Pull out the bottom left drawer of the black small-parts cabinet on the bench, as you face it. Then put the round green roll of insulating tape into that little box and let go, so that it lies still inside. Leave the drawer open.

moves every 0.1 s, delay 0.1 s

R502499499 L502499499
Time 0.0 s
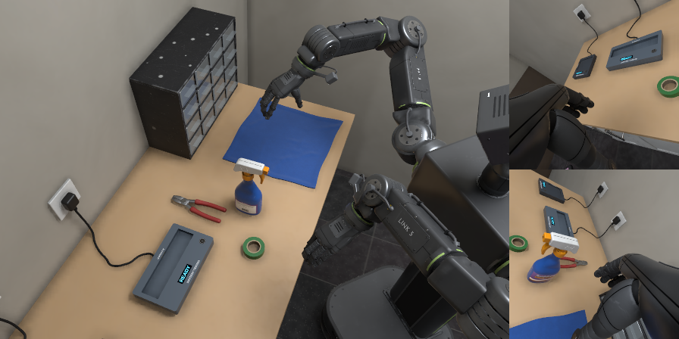C552 R524696453500600500408500461080t513490603i518589604m503590605r489590602l476588586e608671498 L544712359500600500592500540080t513510603i518411604m503411605r489410602l476412586e595652300

R499502500503497501500t500506501i500494501m500494500r500494500l500496502
R494507502508492503500t500511501i500489501m500488500r500488500l500491504
R487515504515486506500t500511501i500487501m500488500r500488500 L501500500
R481522506521480508500t500512500i500489500m500488500r500489500
R477526507525476509500t500511500i500489500m500488500r500488500l501493502
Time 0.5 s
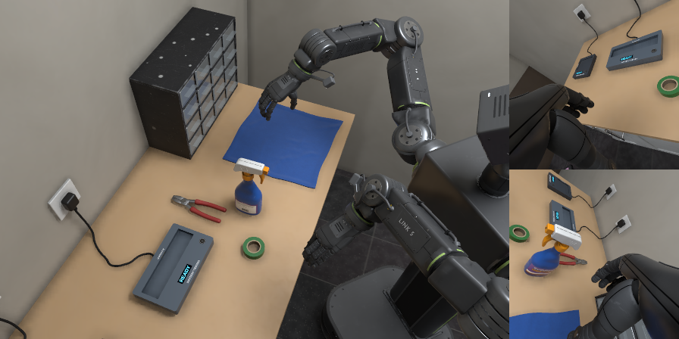C552 R519701455493599515415502448061t513502605i518575606m503576605r490577602l476579590e604672498 L544712360500600500592500540080t513510603i518411604m503411605r489410602l476412586e595652300

R476528508527474509500t500512500i500489500m500488500r500488500l501489502
R476529508528473508500t500512500i500489500m500488500r500488500l500485502
R476529508529473507500t500511500i500488500m500488500r500488500l500486501 L502499499
R476529508530473506500t500510500i500489500m500489500r500489500l500488500
R476529509530474506500t500509500i500494500m500495500r500495500l500496500
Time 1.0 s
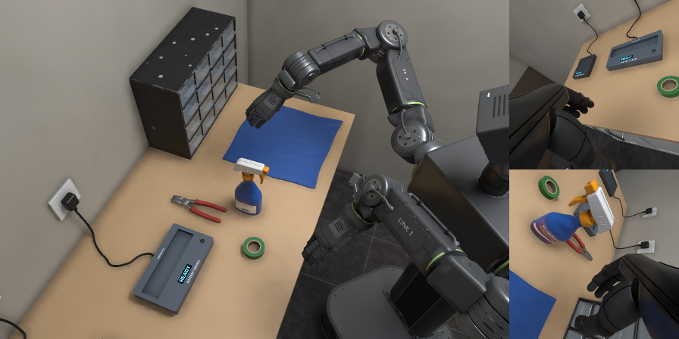C552 R507714460470583547441523422026t513519605i518558606m503558605r489558602l477560592e594675498 L544712360500600500592500540080t513510603i518411604m503411605r489410602l476412586e595652300

R476529509530474504500t500503500i500496500m500496500r500496500l500495500
R476529510530474503500t500501500m500499500
R476530510530474502500t501505499i500496499m500497500
R476530511530473501500t500502500i500499500m500499500
R476530511530473499500
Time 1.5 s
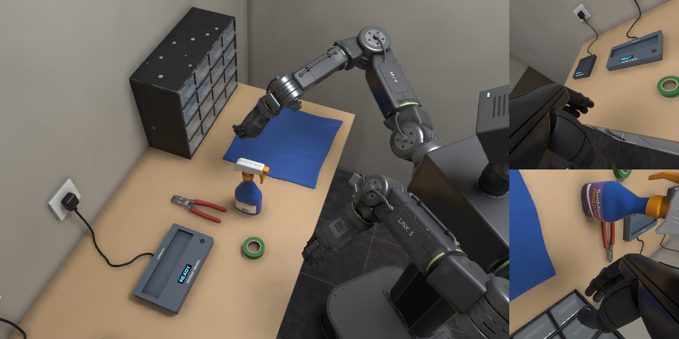C552 R494726465444556562472557423015t513525604i518552605m503553605r490554602l477556592e584680497 L544712360500600500592500540080t513510603i518411604m503411605r489410602l476412586e595652300

R476529511530474498500
R476529511530474497500i500501500
R476529512530474496500
R476529513529474495500
R476528513529474494500
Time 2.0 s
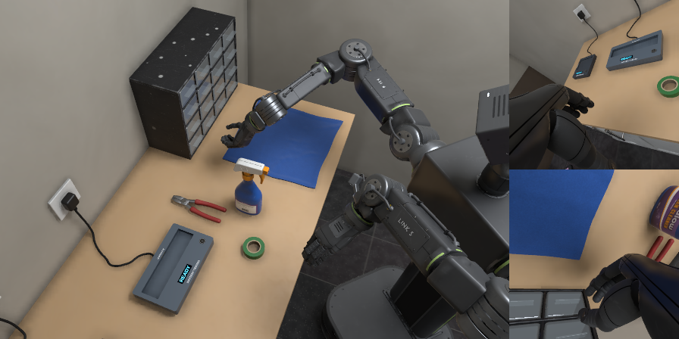C552 R482739470422532554503587451016t513525605i518554606m503554605r490554602l477555592e575690495 L544712359500600500592500540080t513510603i518411604m503411605r489410602l476412586e595652300

R477526512528475493500
R478525511526477493500
R481521510521483494500
R485517508514489496500
R490510505507494498500
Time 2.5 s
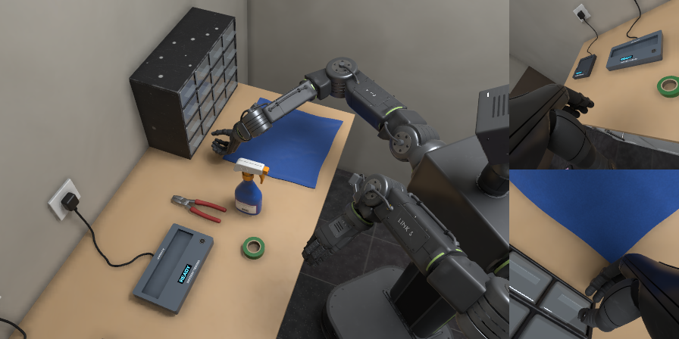C552 R472750475411525537522597488016t513525605i518554606m503554605r490554602l477555592e569704493 L544712360500600500592500540080t513510603i518411604m503411605r489410602l476412586e595652300

hold
R500500501
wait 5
R502498499
hold
hold
R502498500
hold
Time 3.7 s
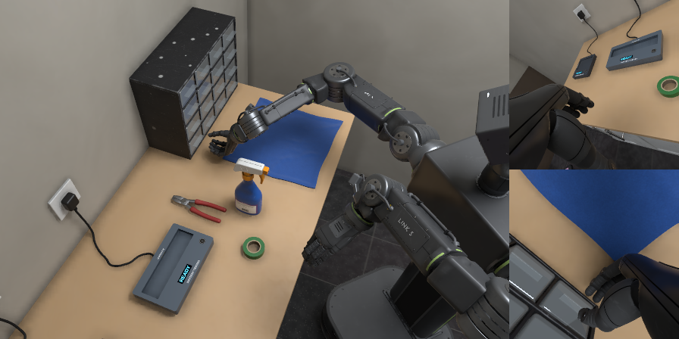C552 R470751475410524536523597491016t513525605i518554606m503554605r490554602l477555592e568705492 L544712360500600500592500540080t513510603i518411604m503411605r489410602l476412586e595652300

hold
R498504500
R493509502
R488514504
R484516506
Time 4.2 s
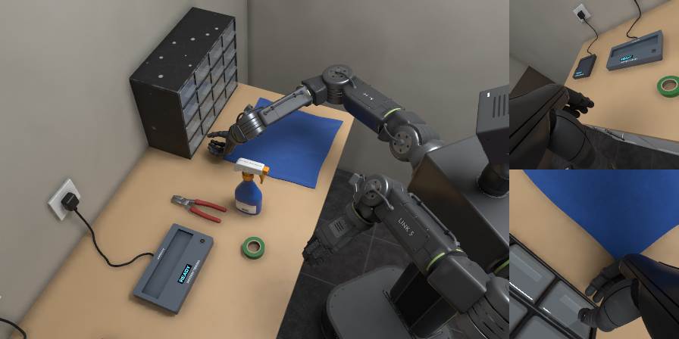C552 R468754476410524536523597491016t513525605i518554606m503554605r490554602l477555592e567709491 L544712359500600500592500540080t513510603i518411604m503411605r489410602l476412586e595652300

R483512506
R483506506
R487502505
R491500504
R496499502
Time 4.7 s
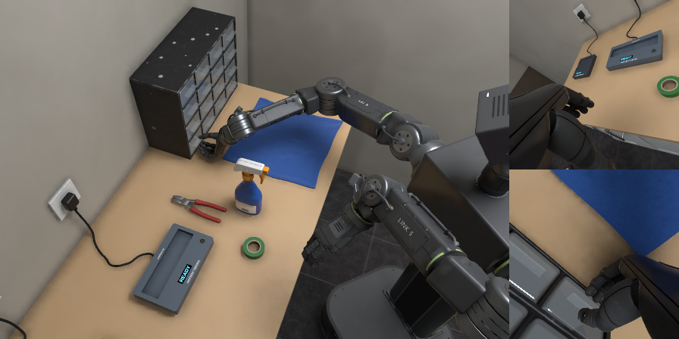C552 R461757479410525536523597491016t513525605i518554606m503554605r490554602l477555592e563716487 L544712360500600500592500540080t513510603i518411604m503411605r489410602l476412586e595652300

hold
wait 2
Rt500506500i500494500m500494500r500494500l500494500
hold
Rt500506500i500493500m500494500r500494500l500494500
Rt500506500i500493500m500494500r500494500l500494500
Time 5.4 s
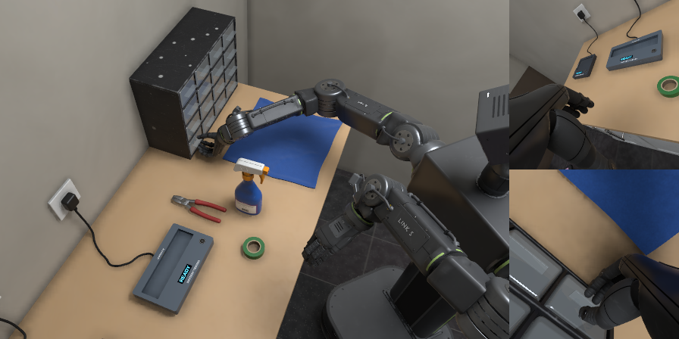C552 R460757479410524536523597491007t513529605i518549606m503549606r489549602l477550592e563716486 L544712359500600500592500540080t513510603i518411604m503411605r489410602l476412586e595652300

Rt500505500i500493500m500494500r500494500l500494500
Rt500506499r500497499
R505498498t501508497i499494498m500498498r500497499l501494500
R512498495t502516493i499491496m500496497r501496498
R522498491t502521490i499488494m501494496
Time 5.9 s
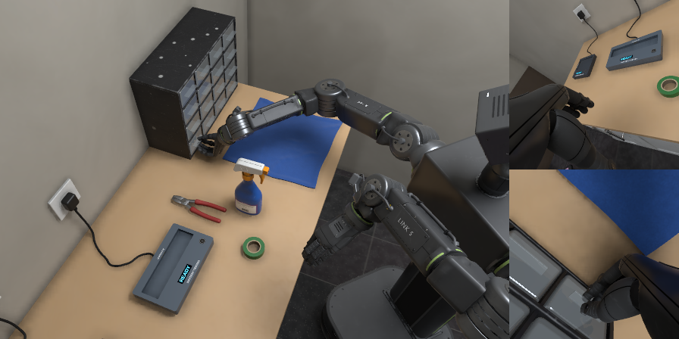C552 R461758479410524536523597491000t513533605i518545606m503545606r489546603l476542592e563715487 L544712360500600500592500540080t513510603i518411604m503411605r489410602l476412586e595652300

R532498487r501495498l500499499
R539498485t502520491i498487495m501493497l500499499
R543498483
R543498483
R540498484
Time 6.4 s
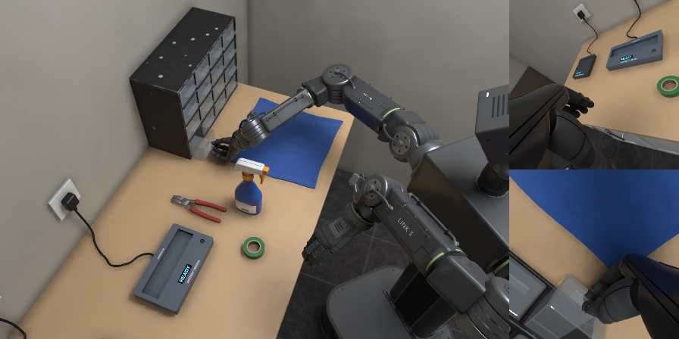C552 R475757473410524536522597492000t512534604i514544606m504545606r489546603l477540591e570702494 L544712360500600500592500540080t513510603i518411604m503411605r489410602l476412586e595652300

R534498486
R527498489
R518498493
Ri503486494m500493496
hold
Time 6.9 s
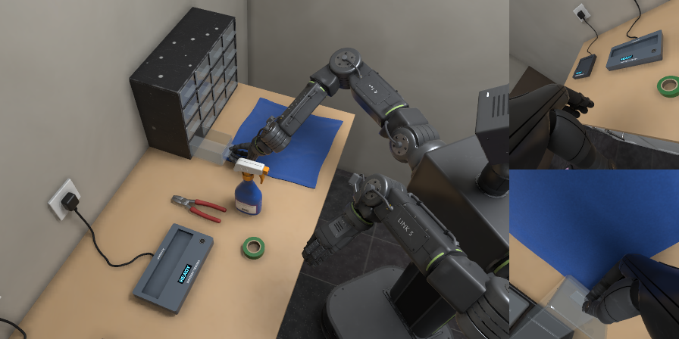C552 R487757469410524536522597491000t512534604i514544606m504545606r489546603l477540591e573694495 L544712360500600500592500540080t513510603i518411604m503411605r489410602l476412586e595652300

hold
R502498500i496489495
hold
Rt500510496i497494498m500497498r500498499
R503498499t501500500i502499500m500499500r500499500
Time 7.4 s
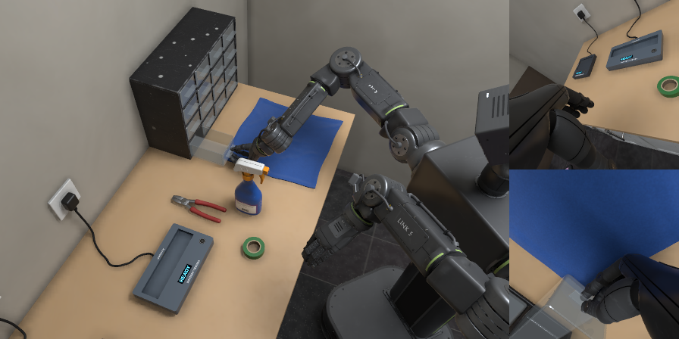C552 R488758468410524536523597491000t513534604i520544606m504545605r489545603l477540591e573694495 L544712360500600500592500540080t513510603i518411604m503411605r489410602l476412586e595652300

R505498499t501499500i502500500m500501500r500501500l500501500
R507498498t501498500i501501500m500501500r500501500l500502500
R512492496t500498500i501502500m500502500r500502499l500503500
R517483494t500497500i501502499m500502499r500503500l500504500
R516466492497505502500t500492500i500509499m500509499r500507499l498514501
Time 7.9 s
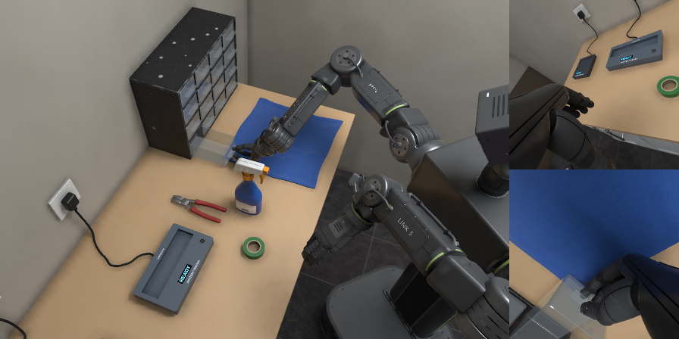C552 R490756467410524536523597491005t513531604i524549607m503550607r489549603l477542591e574690495 L544712360500600500592500540080t513510603i518411604m503411605r489410602l476412586e595652300

R509448492490513504500t499487500i496513497m500512498r501510499l500519500
R499436492483520506500t499483500i496517499r501513499l500518501
R491430494479526507500t499481500i497516500m500514500r501514500l500517500
R488431494478527508500t500481500i497516501m500516501r500518500l500518499e494510499
R487434494479526508500t500481500i498515501m500518501r500515501l500518497e488512497
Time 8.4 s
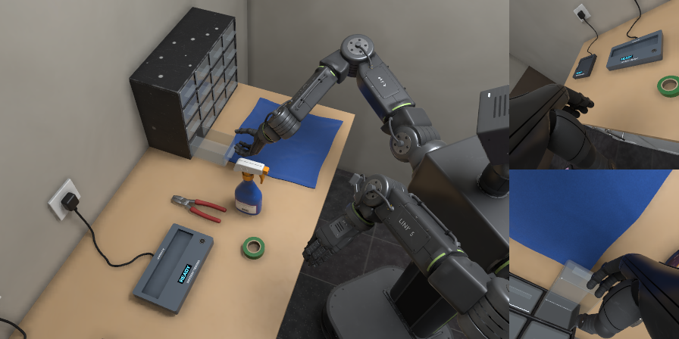C552 R491732465419527552510594468043t512511605i520568605m503565605r490565602l476567593e576685495 L544712359500600500592500540080t513510603i518411604m503411605r489410602l476412586e595652300

R488437495480525508500t500486500i498512500m500517500r500518500l501514495e485497492
R489437489479527508500t500491499i499508499l501509496e488458483
R489435478477528508500i500506499e492423469
R490439459476528508500e493407453
R493447445476528508500t500499500i500502500e491422447
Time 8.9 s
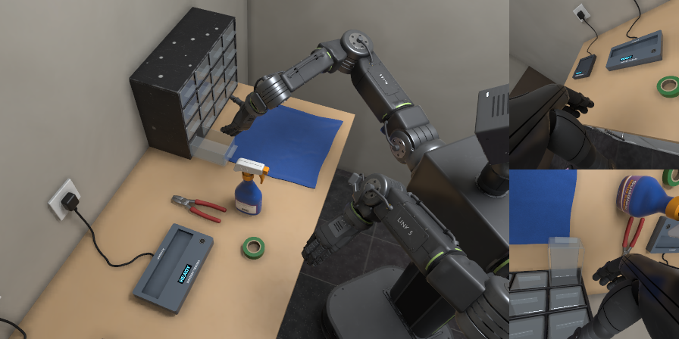C552 R486705461442539571481578441078t512494604i518585605m503585605r490585603l477585588e572665486 L544712360500600500592500540080t513510603i518411604m503411605r489410602l476412586e595652300

R497460436476529508500e487444448
R501472432476529508500
R504484430475529508500
R506492429475529508500e483480457
R508499429475530508500e483485458
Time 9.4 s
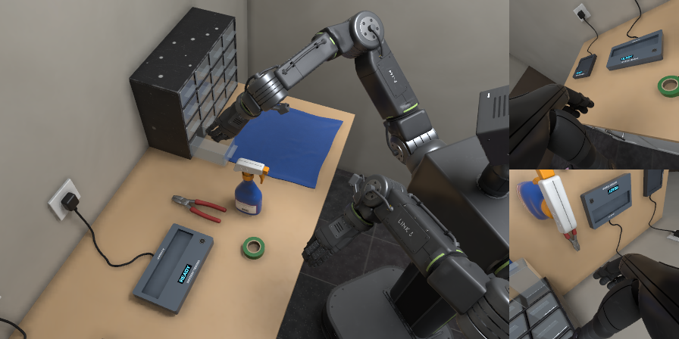C552 R486691432469561573444550434080t512493604i518586605m503585605r490586603l477586587e566646464 L544712359500600500592500540080t513510603i518411604m503411605r489410602l476412586e595652300

R510506430475530507500e480494462
R512516433475530507500e480498465
R513525438475529506500e477505471
R514537446475529506500e477511478
R516547455475530506500e475517484
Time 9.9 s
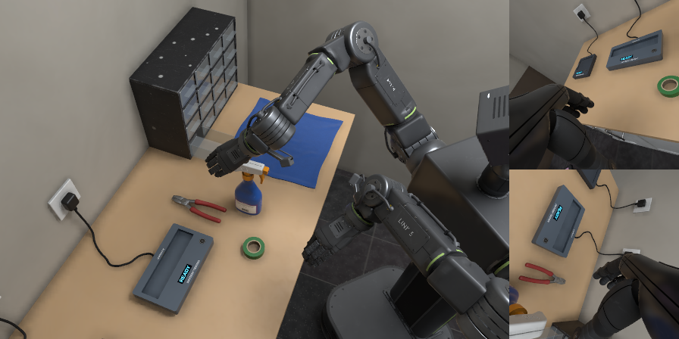C552 R491698402492583555414522454080t512493604i518586605m503585605r490586603l477586587e557645449 L544712359500600500592500540080t513510603i518411604m503411605r489410602l476412586e595652300

R517556467476530506500e478519490
R518562477476530506500e476526498
R518566486475530506500e477529502
R518567491475530506500e478530501
R517565494477528505500
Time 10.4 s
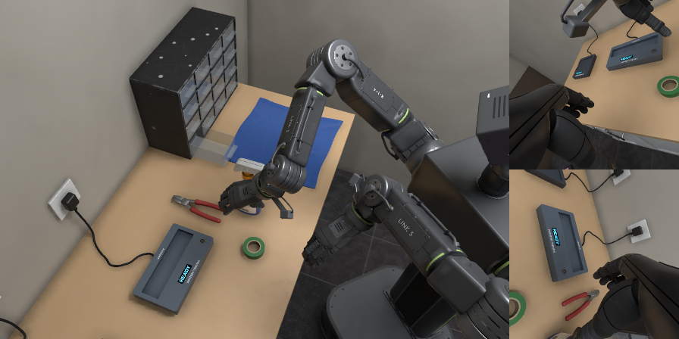C552 R499725388501597523400503494080t512493604i518586605m503585605r490586603l477586587e547655447 L544712359500600500592500540080t513510603i518411604m503411605r489410602l476412586e595652300

R516559494480524504500
R513547494487516502500
R510534495
R506519497
R504507498499500501500
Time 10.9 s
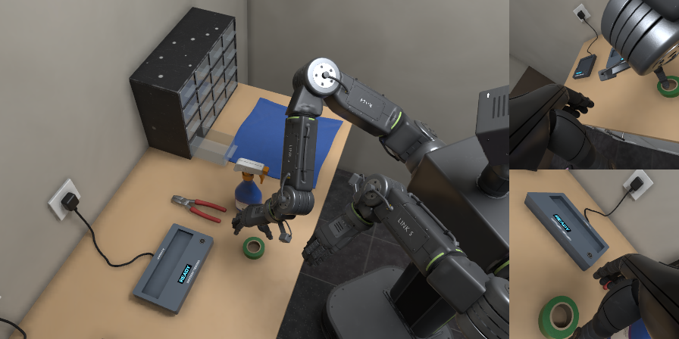C552 R504748385500600501402500521080t512493604i518586605m503585605r490586603l477586587e541664443 L544712359500600500592500540080t513510603i518411604m503411605r489410602l476412586e595652300

hold
hold
R501499500
R501500500t500503500i500497500m500498500r500498500l500498501
R500506500t500504501i500498501m500499500r500496500l500497502
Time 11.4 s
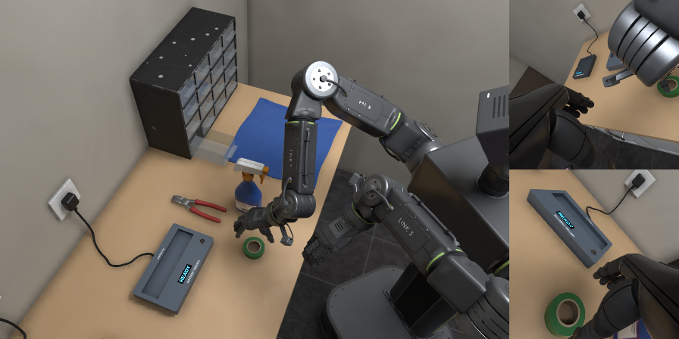C552 R504749385500600500402500520080t512493604i518585605m503585605r490586603l477585587e541664443 L544712360500600500592500540080t513510603i518411604m503411605r489410602l476412586e595652300

R500514501t500511502i500495501m500497500
R500523501t500501500i500499500m500500499
R500529501t500507501i500496500m500498500
R501530500t500514501i500493501m500496501
R501526500t500498500i500501500m500498501
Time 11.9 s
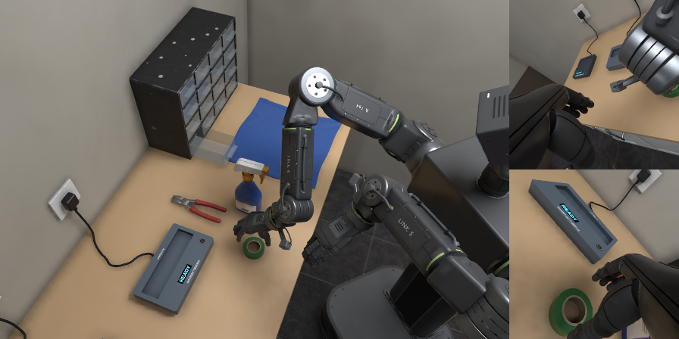C552 R504757385500600500402500520068t512501606i517580606m503583605r490582603l477581589e537669440 L544712359500600500592500540080t513510603i518411604m503411605r489410602l476412586e595652300

R502519500500500500500t500502500i500499500m500497500
R502513500t500490498i500504499m500501500
Rt500499500i500501500m500499500
Rt500503500i500498500m500499500
Rt500496499i500501499m500501499
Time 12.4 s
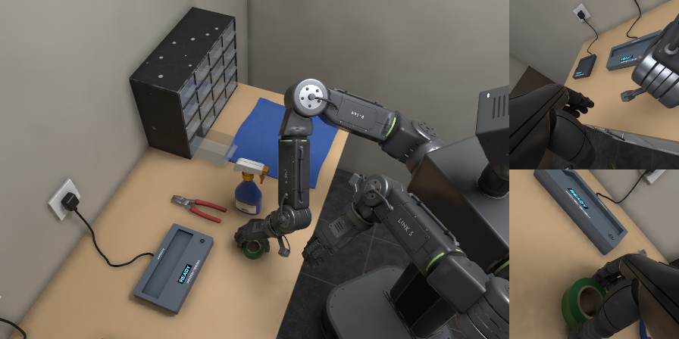C552 R504765385500600500402500520067t512501606i518581606m503580606r490582603l477581589e536673439 L544712359500600500592500540080t513510603i518411604m503411605r489410602l476412586e595652300

hold
hold
Rt500499499i500498500m500497500r500498500l500497501
Rt500504499i500494500m500494500r500496500l500495502
Rt500504500l500495502
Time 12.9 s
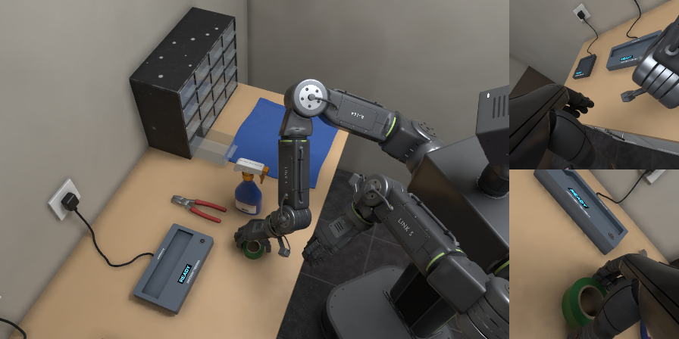C552 R504765385500600500402500520069t512498604i518580605m503580605r490581602l477579590e536673439 L544712359500600500592500540080t513510603i518411604m503411605r489410602l476412586e595652300

Rt500505500i500495500m500495500r500496500l500495501
Rt500506500i500495500m500495500r500496500l500495500
Ri500494500m500495500r500496500
Rt501500500i500499500m500495500r500496500l500497500
Rt500505500i500498500m500499500r500493500l500499500
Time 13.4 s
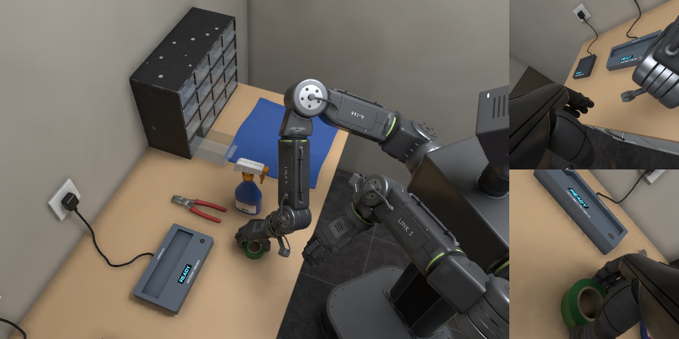C552 R504765385500600500402500520057t512503604i518573605m503572605r490575602l477570592e536673439 L544712359500600500592500540080t513510603i518411604m503411605r489410602l476412586e595652300

Rt501512500i500496500
Rt500519500i500492500m500498500
R501497500m500496500
R501486500t500516499i500489500m500494499r499498500l500499500
R500471500m500493499
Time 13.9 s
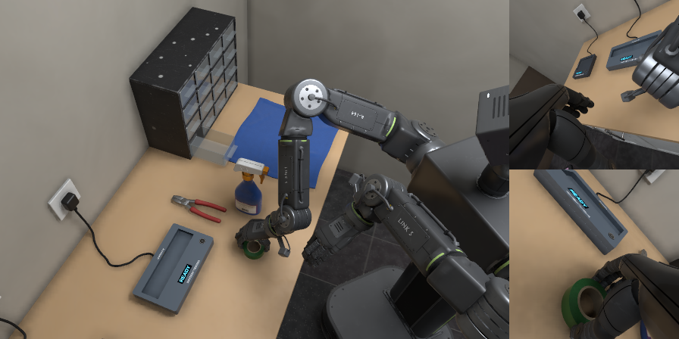C552 R504764385500600500402500520055t512506605i518574605m503574605r490568602l477569592e536672439 L544712359500600500592500540080t513510603i518411604m503411605r489410602l476412586e595652300

R496452501t501515499
R492438502t501516499
R489430503
R487428504
R485428505500499500500e519479518
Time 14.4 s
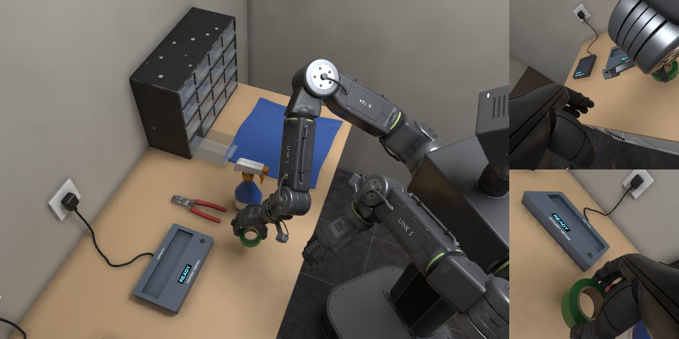C552 R500741386500600500402500520055t512505605i518573605m503573605r489567602l477568592e544659447 L544712360500600500592500540080t513510603i518411604m503411605r489410602l476412586e595652300

R484428506e517483515
R483429509e516485513
R482430513e515487510
R481433521
R480439530501499500500e516489513
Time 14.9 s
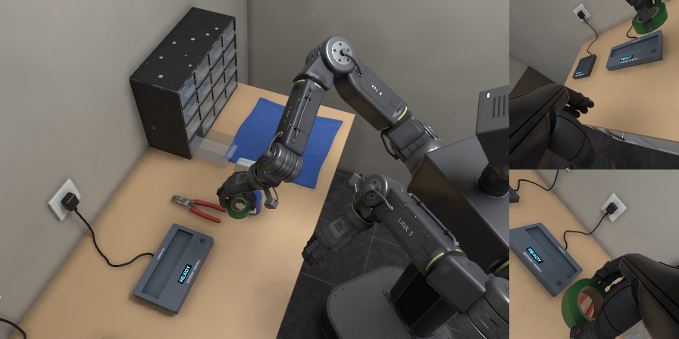C552 R492709391500600500402500520055t512505605i518573605m503573605r489567602l477568592e552653454 L544712360500600500592500540080t513510603i518411604m503411605r489410602l476412586e595652300

R479450543e517492517
R479463553e517495521
R480481562500500501500e516503528
R483498566e515508531
R487515567e514514533
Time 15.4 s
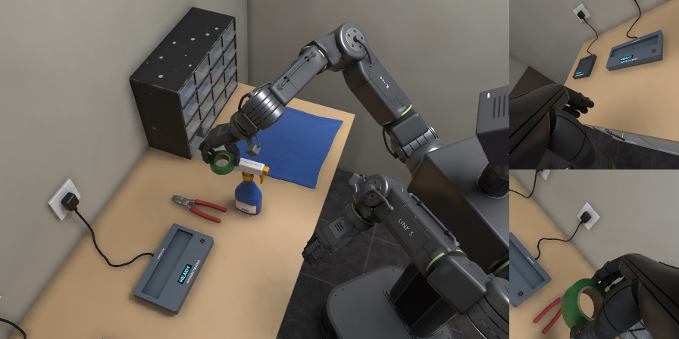C552 R482692412500600499402500518055t512505605i518573605m503573605r489567602l477568592e559652465 L544712359500600500592500540080t513510603i518411604m503411605r489410602l476412586e595652300

R490527564
R493537560501499500500
R495544557
R497548554
R499551552
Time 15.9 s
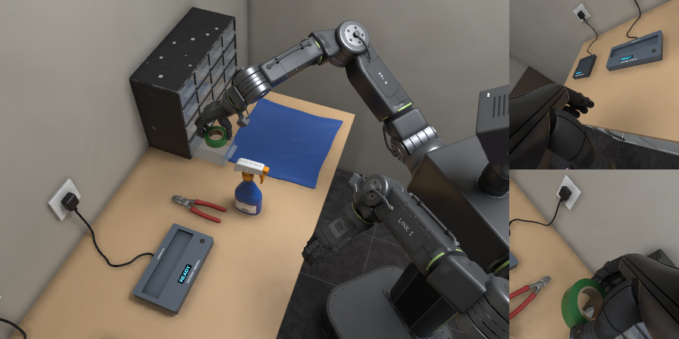C552 R478706440500600499402500517055t512505605i518573605m503573605r489567602l477568592e564666481 L544712360500600500592500540080t513510603i518411604m503411605r489410602l476412586e595652300

R500552550
R501553549
R501551546
R501546542
R501537533
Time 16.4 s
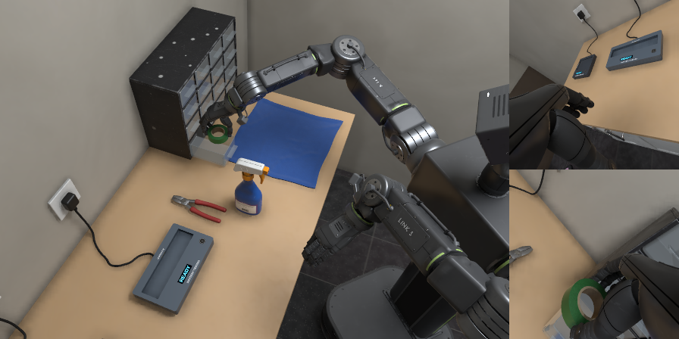C552 R477729462500600499401500517055t512505605i518573605m503573605r489567603l477568592e569688492 L544712360500600500592500540080t513510603i518411604m503411605r489410602l476412586e595652300

R501527524
R502515513
R502506506
hold
hold
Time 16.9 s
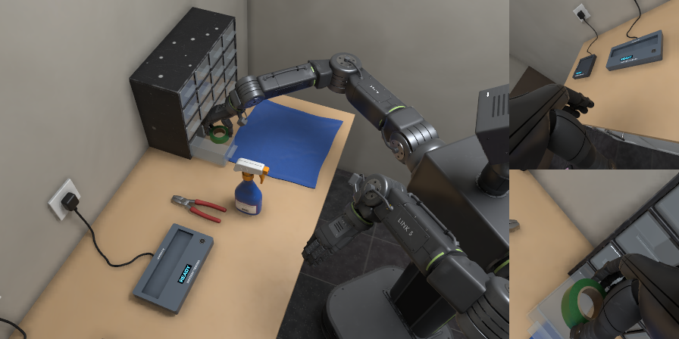C552 R476739471500600500402500517055t512505605i518573605m503573605r489567602l477568592e570698494 L544712360500600500592500540080t513510603i518411604m503411605r489410602l476412586e595652300

hold
R503498500500499500500
R502499500t502516499i498490500
R500504501
R497511501e498483498
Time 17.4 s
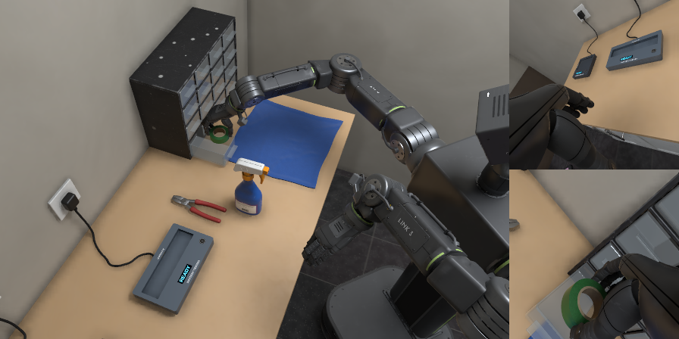C552 R476739471500600500401500517055t513505605i517573605m503573605r489567602l477568592e570697494 L544712360500600500592500540080t513510603i518411604m503411605r489410602l476412586e595652300

R495519502e494479495
R493525503e490478492
R493528503e488479490
R494529503
R496527502t499516499m501495500
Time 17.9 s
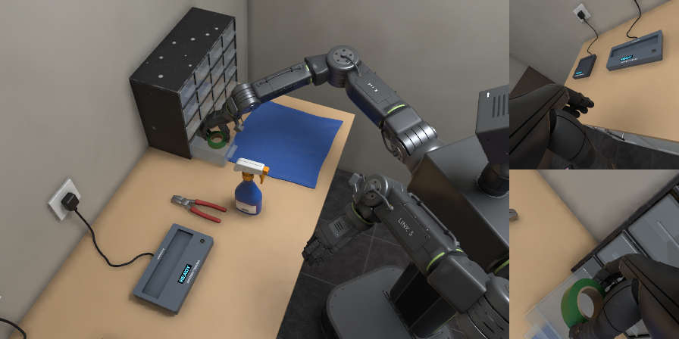C552 R473749472501600500401501516055t514505605i516573605m503573605r489567602l477568592e566688490 L544712360500600500592500540080t513510603i518411604m503411605r489410602l476412586e595652300

R498525501
R499521500
R501518500
R501513500
R501508500
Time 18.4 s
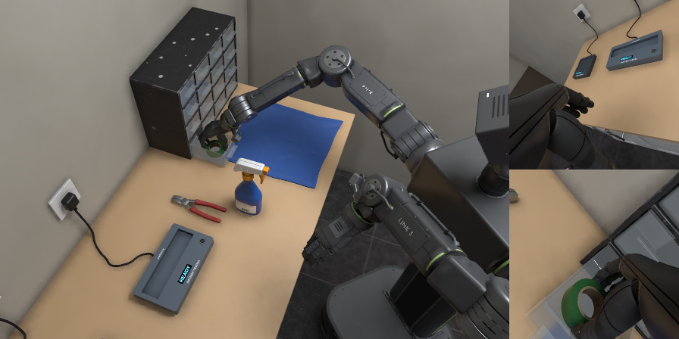C552 R471760473501600500401501516055t512505605i517573605m504573606r489567602l477568592e562687487 L544712360500600500592500540080t513510603i518411604m503411605r489410602l476412586e595652300

hold
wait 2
Rt500512500i500492500m500496500
Rt500504500i500497500m500498500
Rt500499500i500501500m500501500r500501500l500501500
Rt500499500i500502500r500502500l500502500
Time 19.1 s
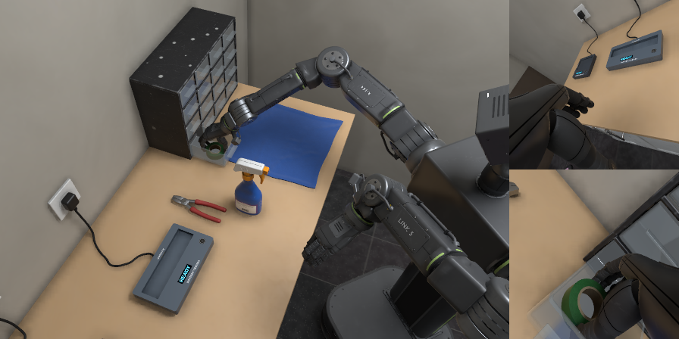C552 R471762473500600500401500516059t512503605i517575605m503574606r489568602l477570592e561687487 L544712360500600500592500540080t513510603i518411604m503411605r489410602l476412586e595652300

Rt500499500i500502500m500502500r500503500l500503500
Rt500498500i500502500m500503500r500503500
R502498499l500502500
R502490499i500501500m500502500r500502500l500502500
R503479499r500507500l500504500
R505470499r500507500
R507465498i501500500l500503499
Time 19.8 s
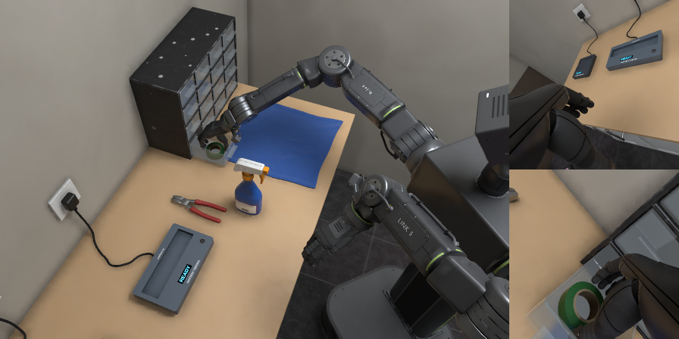C552 R472756472500600500401500517063t512501605i517577605m503577606r489576603l477576591e564688489 L544712360500600500592500540080t513510603i518411604m503411605r489410602l476412586e595652300

R510464496l500503499
R513463495
R517458492e517539512
R521452491e512550508
R523451491500500500500e506540503
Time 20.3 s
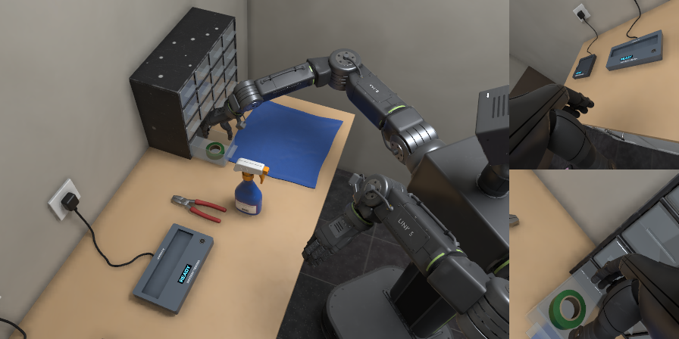C552 R477738470500600500401500517063t512501605i518577605m503577606r489577602l477579590e570700494 L544712360500600500592500540080t513510603i518411604m503411605r489410602l476412586e595652300

R523453493e504518501
R519463495e504501502
R514473496e501494501
R509485497e501494501
hold
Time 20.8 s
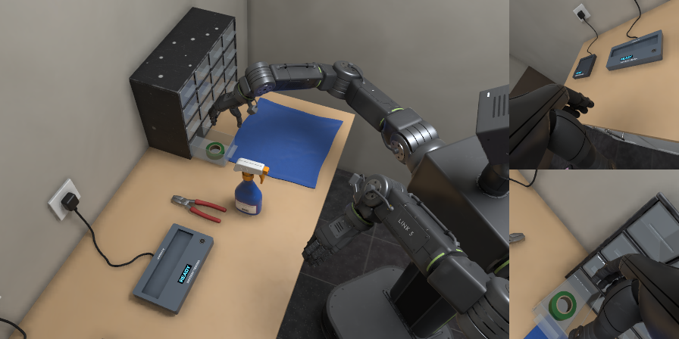C552 R483723468500600500401500517063t512501605i518577605m503577606r489577602l477579590e572705494 L544712359500600500592500540080t513510603i518411604m503411605r489410602l476412586e595652300

hold
hold
hold
hold
hold
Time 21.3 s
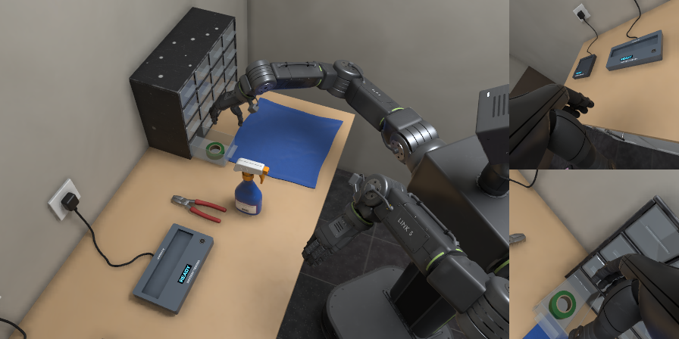C552 R484723468500600500401500517063t512501605i518577605m503577606r489577602l477579590e572704494 L544712360500600500592500540080t513510603i518411604m503411605r489410602l476412586e595652300

hold
hold
hold
